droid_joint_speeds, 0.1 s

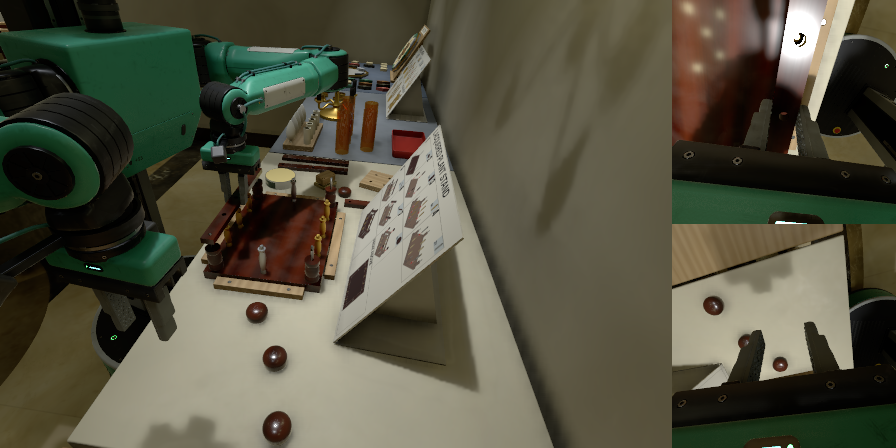R joints 102 68 -90 96 -85 100 -71, 567 -456 188, 0 0 -100, -99 -17 0, 43. L joints 93 9 -91 112 93 -87 28, 407 -76 102, 0 -2 -100, -97 -26 1, 26. Torso joints 536. Base. Camera 844 -610 514, -28 76 -58, 93 37 5

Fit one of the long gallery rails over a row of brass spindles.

[0.00, 0.00, 0.00, 0.00, 0.00, 0.00, 0.00, 0.61, -0.04, 0.00, -0.03, 0.00, -0.05, 0.02, 0.00, 1.00, -0.001, 0.000, 0.000, 0.00]
